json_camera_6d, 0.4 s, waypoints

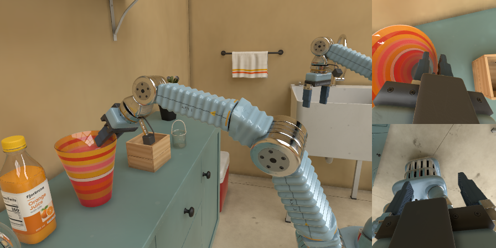R 533 -89 1047, 3 95 32, 89 -17 43, 94. L -234 46 723, -67 58 46, 55 -3 83, 21. Camera 418, -3 -95 -32
{"right": {"position": [0.533, -0.089, 1.047], "rotation": [-0.460, -0.267, 0.847, 0.887, -0.172, 0.428], "gripper": 0.094}, "left": {"position": [-0.234, 0.046, 0.723], "rotation": [-0.497, -0.815, 0.299, 0.550, -0.030, 0.834], "gripper": 0.021}}

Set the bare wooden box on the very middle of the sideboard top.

{"right": {"position": [0.533, -0.089, 1.047], "rotation": [-0.460, -0.268, 0.847, 0.887, -0.171, 0.428], "gripper": 0.094}, "left": {"position": [-0.231, 0.045, 0.721], "rotation": [-0.499, -0.814, 0.298, 0.551, -0.032, 0.834], "gripper": 0.040}}
